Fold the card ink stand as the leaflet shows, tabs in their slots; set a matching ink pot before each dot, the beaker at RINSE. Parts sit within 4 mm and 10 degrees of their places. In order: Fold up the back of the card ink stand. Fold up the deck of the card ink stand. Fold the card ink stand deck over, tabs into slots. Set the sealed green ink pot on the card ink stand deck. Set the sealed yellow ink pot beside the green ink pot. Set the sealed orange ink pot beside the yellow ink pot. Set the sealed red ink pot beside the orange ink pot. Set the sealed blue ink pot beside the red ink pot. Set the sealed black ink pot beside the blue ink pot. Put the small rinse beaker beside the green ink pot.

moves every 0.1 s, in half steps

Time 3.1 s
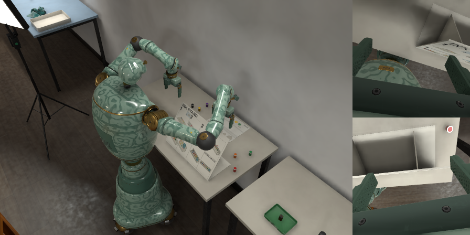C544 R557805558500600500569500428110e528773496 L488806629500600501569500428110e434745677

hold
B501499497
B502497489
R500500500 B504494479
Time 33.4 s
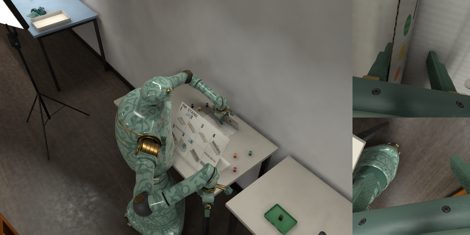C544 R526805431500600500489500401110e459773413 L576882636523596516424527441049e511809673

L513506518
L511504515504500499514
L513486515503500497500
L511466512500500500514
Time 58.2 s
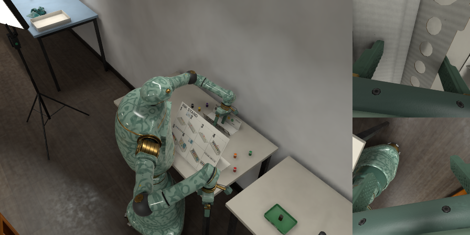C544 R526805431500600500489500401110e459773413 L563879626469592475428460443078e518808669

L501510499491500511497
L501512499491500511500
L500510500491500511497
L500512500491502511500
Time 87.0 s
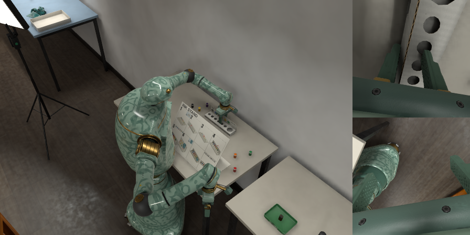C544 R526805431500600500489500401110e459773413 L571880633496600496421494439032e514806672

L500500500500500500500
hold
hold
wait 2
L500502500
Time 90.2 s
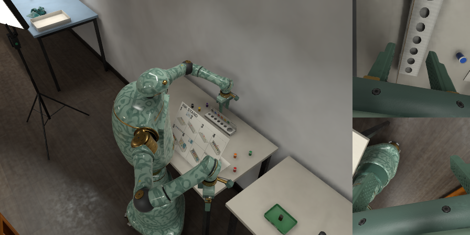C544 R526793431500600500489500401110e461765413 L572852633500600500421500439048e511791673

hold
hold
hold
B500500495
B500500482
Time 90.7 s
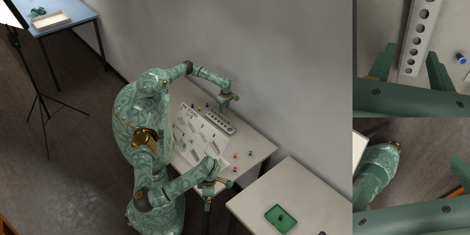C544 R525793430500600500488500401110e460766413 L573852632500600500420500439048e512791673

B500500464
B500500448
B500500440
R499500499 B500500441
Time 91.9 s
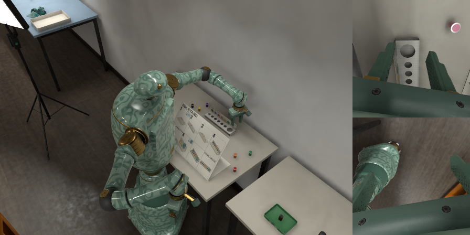C544 R493793416500600500465500406110e426766415 L588852601500600500408500460048e539791655

L509508479500498500500
L521518458500496500500
L531526439500492500500
L537530426500488500500
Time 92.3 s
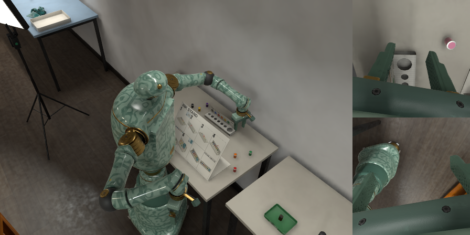C544 R494793416500600500465500406110e426766415 L593856591500600500410500456048e544794647

L539532420500486500500
L539534420500484500497
L539536420501484498500
L538538422499486497500
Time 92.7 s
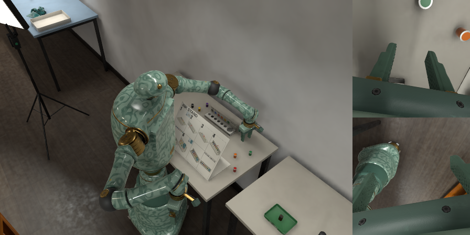C544 R494793416500600500465500406110e426766415 L601864574499600500416500447045e551799628

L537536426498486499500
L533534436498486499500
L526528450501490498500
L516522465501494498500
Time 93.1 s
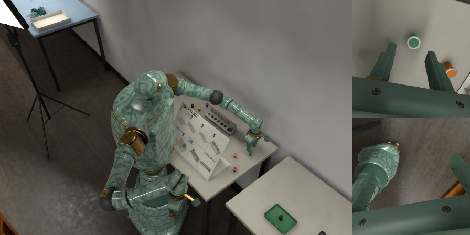C544 R494793416500600500465500406110e426766415 L608871562499600501420500440045e554802609

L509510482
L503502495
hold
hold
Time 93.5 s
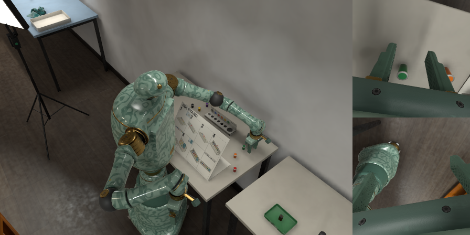C544 R493793416500600500465500406110e426766415 L608872561500600500421500439045e554802606

hold
hold
hold
L493482510
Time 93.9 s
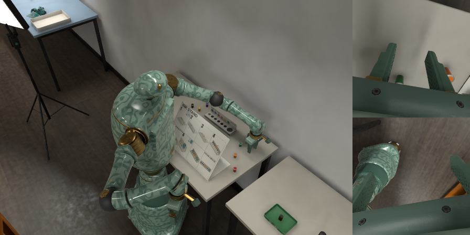C544 R493793416500600500465500406110e426766415 L608872561500600500421500439045e554803606

L484466523
L472470546
L458490563
L454510568
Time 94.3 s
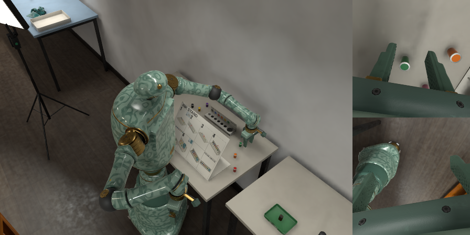C544 R493793416500600500465500406110e426766415 L602867571501600500421501439045e552802620

L460520560
L470524545
L479522532500500500500
L489514517
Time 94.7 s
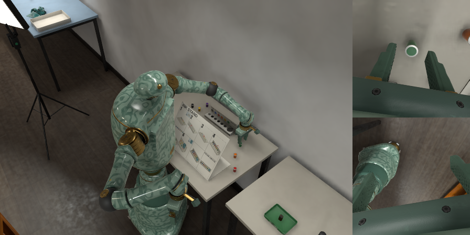C544 R493793416500600500465500406110e426766415 L596872580501600500421501439045e548804632

hold
hold
hold
hold
L494516501
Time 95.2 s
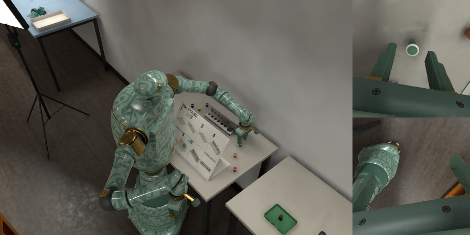C544 R493793416500600500465500406110e426766415 L596872580501600500421500439045e548804632

L492532502499500502500
L492532502
L497520501
hold
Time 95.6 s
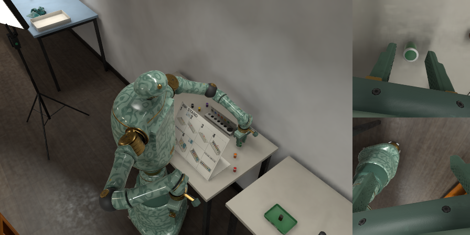C544 R494793416500600500465500406110e426766415 L594878580500600500421499439045e547806632

hold
hold
L502500501500500500475
hold
hold
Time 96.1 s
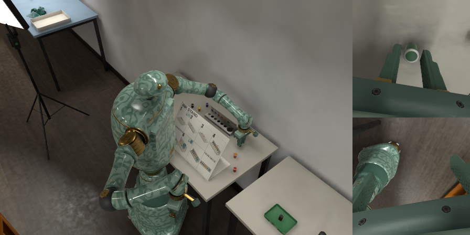C544 R493793416500600500465500406110e426766415 L595879580499600500421499439022e547807631

L497498501
L497484501501500498495
L499458502
L493442514501500498500
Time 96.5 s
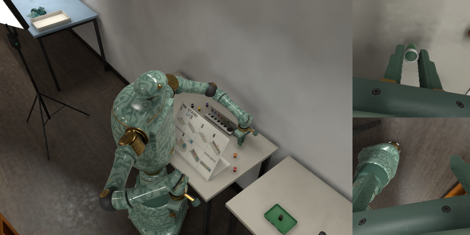C544 R494793416500600500465500406110e426766415 L595875580501600500421500439022e547805633

L478440540503500495500
L463454566504500493500
L453474584506500494500
L450492592505500496500
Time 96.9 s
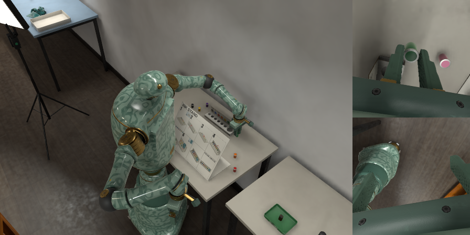C544 R493793416500600500465500406110e426766415 L588865592505600503421506439022e542798647

L449500594505500496500
L449504591506500494500
L452506586506500494500
L461506573505500496500
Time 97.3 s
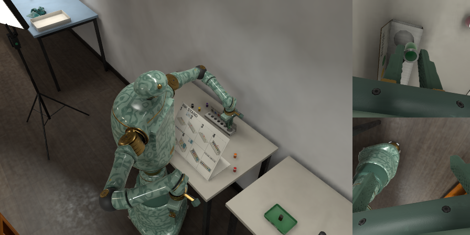C544 R493793416500600500465500406110e426766415 L578865611510599507421512440022e531791663

L469506557502500497500
L479506534
hold
L498500503
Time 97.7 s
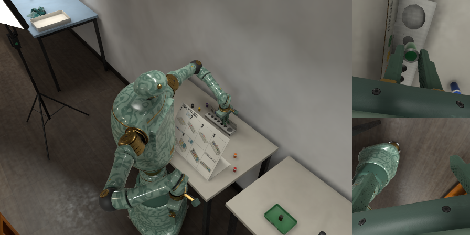C544 R493793416500600500465500406110e426766415 L573866619511599508421514440022e525787668

hold
hold
L502512508502500501500
L502524516
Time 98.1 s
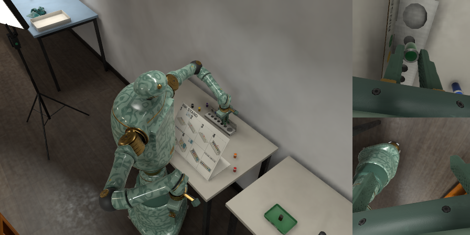C544 R493793416500600500465500406110e426766415 L573868620510599508421513440022e525787668

L501526513
L501522506
L503520502
L503518499
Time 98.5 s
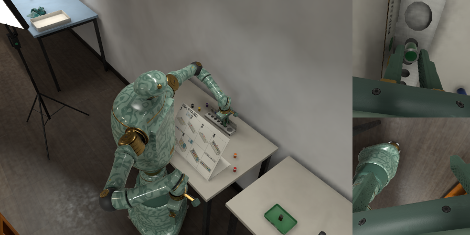C544 R493793416500600500465500406110e426766415 L574873621510599508421513440022e525789668

L503518499
L502518501
L501516503
L501510503501500498510
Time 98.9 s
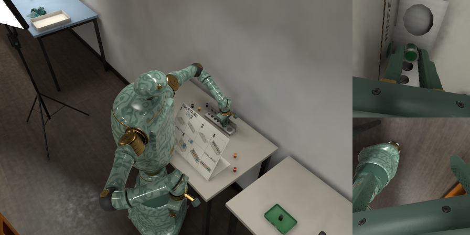C544 R493793416500600500465500406110e426766415 L574877622511599509421514440022e526791667

L500504500501500498506
hold
L500500500
L498496499
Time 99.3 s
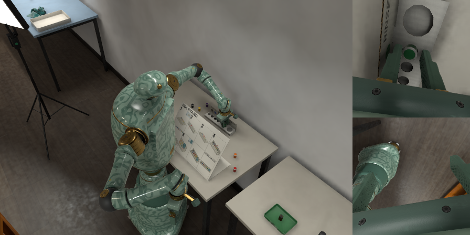C544 R493793416500600500465500406110e426766415 L574877622511599509421514440028e526792667

L490476493
L478456490499500502500
L457450500498500503500
L436456513497500505500
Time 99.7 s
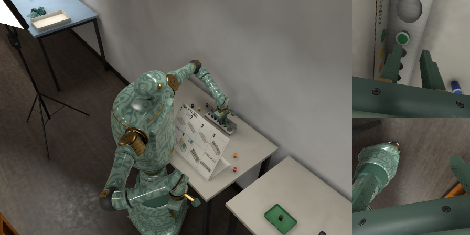C544 R494793416500600500465500406110e426766415 L568869621510599508421513440028e524787669

L421472529497500505500
L413490543497498505500
L418500561497498505500
L429500573496500507516
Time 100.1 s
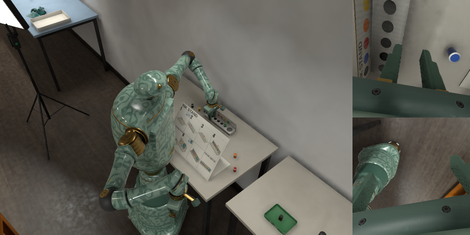C544 R493793416500600500465500406110e426766415 L551866631507600505421509439028e513774677

L444500583496500507500
L453500591497500505500e445436514
L458504595497500505500
L462506593497500505500
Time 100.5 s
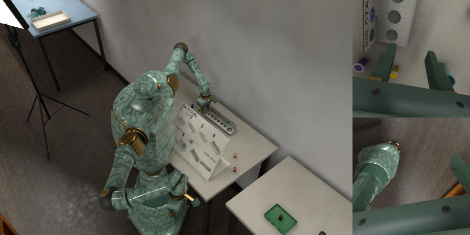C544 R493793416500600500465500406110e426766415 L541867650503600502421504439044e502760680

L465514588497500505500
L469520578497500505500
L476522561
L484520542
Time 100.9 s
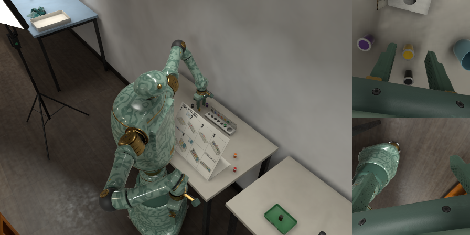C544 R493793416500600500465500406110e426766415 L535871665500600500421500439044e498755680

L490512522
L497504508500500500500
hold
hold
hold
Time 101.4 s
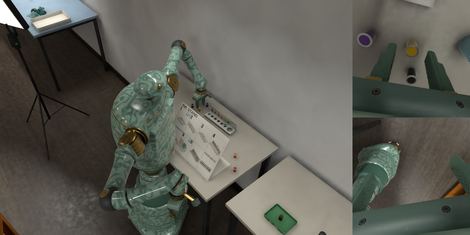C544 R493793416500600500465500406110e426766415 L534872667500600500421500439044e498755680

hold
L499500497
hold
hold
L500498500
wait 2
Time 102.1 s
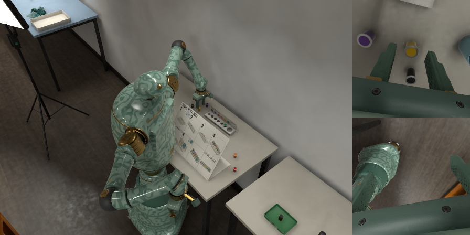C544 R493793416500600500465500406110e426766415 L534872667500600500421500439044e498755680

L496518502
L492534504
L493532503
L499520502
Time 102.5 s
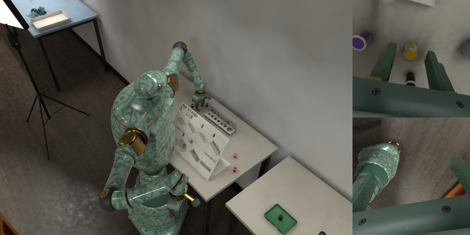C544 R493793416500600500465500406110e426766415 L533877667500600500421500439044e501759680

L499510502
hold
hold
L500498500500500500475
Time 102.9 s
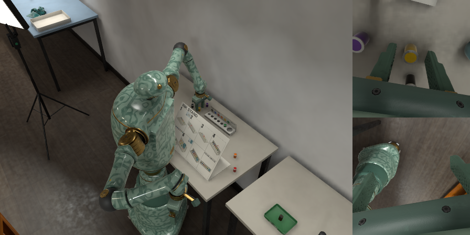C544 R493793416500600500465500406110e426766415 L533878667500600500421500439044e501760680

hold
hold
L500500500
L500496500
L500474500500500500495
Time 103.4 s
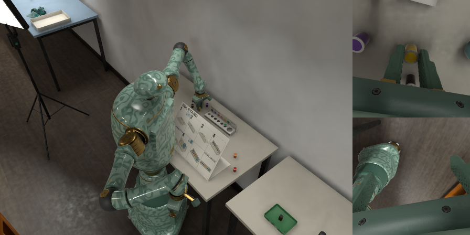C544 R493793416500600500465500406110e426766415 L533878667500600500421500439022e501759680

L502448497
L517438478501500498500e474468499
L537444455503500495500e486486500
L555464436504500493500e509512501
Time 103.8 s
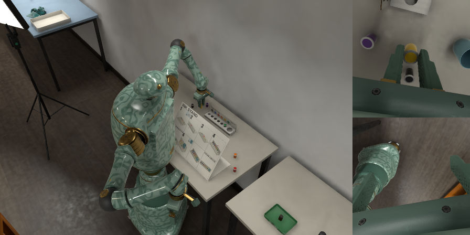C544 R493793416500600500465500406110e426766415 L537867663502600502421502439022e497754680

L563482424503500495500
L565494421503500495500
L566498419504500493500
L566500419504500493500
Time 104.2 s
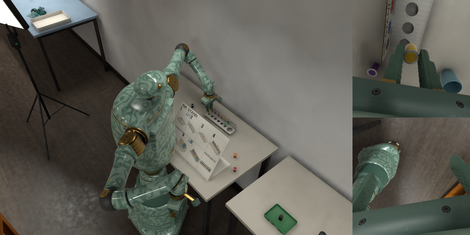C544 R494793416500600500465500406110e426766415 L551865646506600505421508439022e505763679

L565500421503500495500
L563502427503500495500
L557504432503500495500
L546506446503500495500
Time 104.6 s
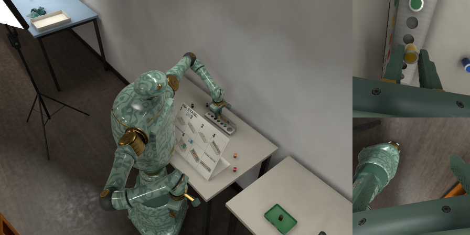C544 R494793416500600500465500406110e426766415 L564865631509599508421512439022e517778675

L531504461
L516502480
hold
L500500500
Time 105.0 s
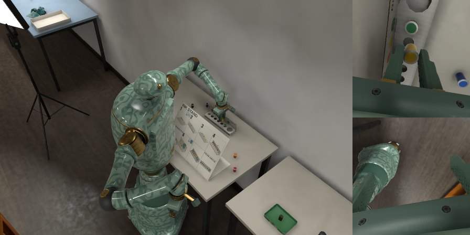C544 R493793416500600500465500406110e426766415 L569866625510599508422513439022e521783672

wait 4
L499500502
hold
hold
hold
L499514509501502498500
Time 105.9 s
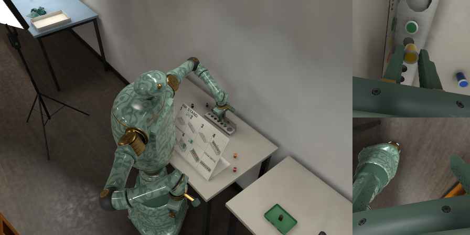C544 R493793416500600500465500406110e426766415 L569866625510599508421513440022e521783672

L499530516
L498532513
L500526507
L504520501
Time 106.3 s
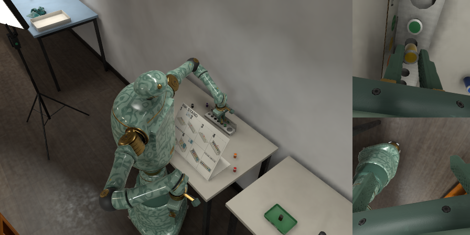C544 R493793416500600500465500406110e426766415 L569872628511599509421514440022e521785672

L504518498
L503518499
L501518503
L501514503
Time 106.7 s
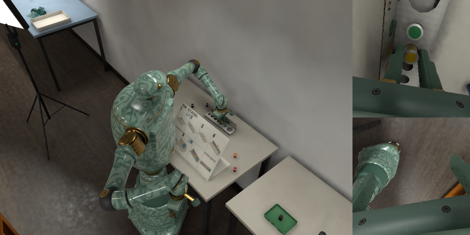C544 R493793416500600500465500406110e426766415 L569876628511599509421514440022e521787671

L502510501498500499510
L500506500498500499507
L500502500
hold
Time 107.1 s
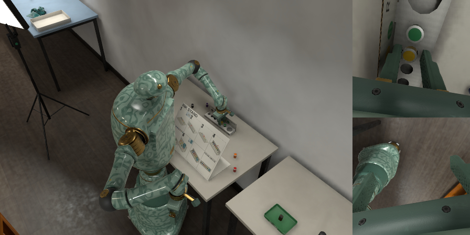C544 R493793416500600500465500406110e426766415 L570878628512599508421514440029e521788671

L498494499
L490474493
L486454486502500501500
L499448466504500505500
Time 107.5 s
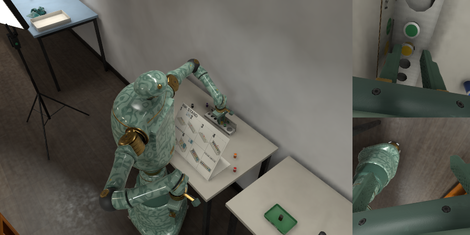C544 R494793416500600500465500406110e426766415 L568873627511599508421514440029e521785672

L517454442504500508500
L534472424505500511500e558540450
L545488415505498511500
L547494409505498511500
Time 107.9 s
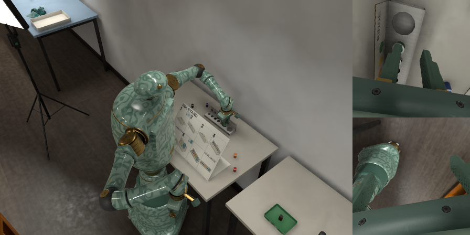C544 R494793416500600500465500406110e426766415 L574867612505599512421511440029e531793662

L545496407505500511515
L545498407503500509500
L541500407503500509500
L535500405505500511500
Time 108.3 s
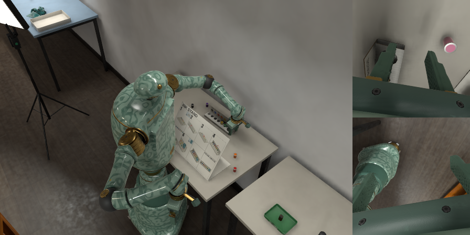C544 R494793416500600500465500406110e426766415 L584866592497599515420506440044e545800642

L529498404505500511500
L516498400503498509500
L499502401504500508500
L485512408504500508500
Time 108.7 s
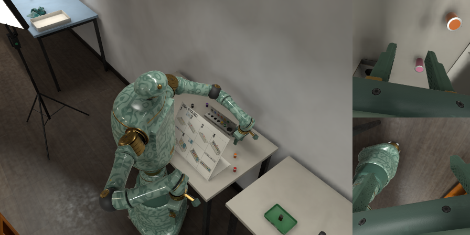C544 R494793416500600500465500406110e426766415 L588867571489598519420502440044e553802620

L478520418504500508500
L479524438
L486524457501500503500
L493516478
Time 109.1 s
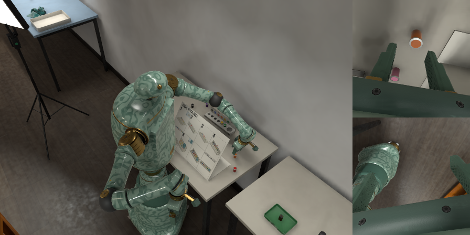C544 R494793416500600500465500406110e426766415 L584871557485597521420501440044e553804605

hold
hold
hold
hold
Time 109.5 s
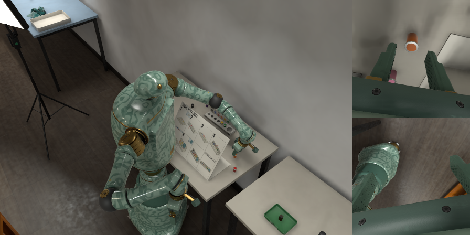C544 R493793416500600500465500406110e426766415 L584872556484597521420500440044e553805604

L495516504
L494532506
L495532504
L499520502
